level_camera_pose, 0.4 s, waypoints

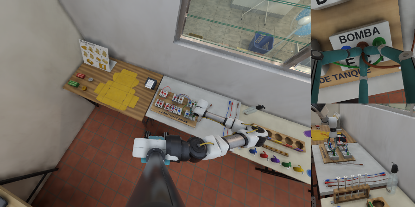R 380 1124 310, 1 100 1, 38 0 -93, 3, tips 0 -8 199, 8 3 200, -6 5 199. Base. Camera 1207, 0 93 36, 100 0 0
R595781327501600501538500407003t500500500i500500500m500500500 B500500500

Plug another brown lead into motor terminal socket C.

R595782327500600500538500407012t500496499i505503500m495503499
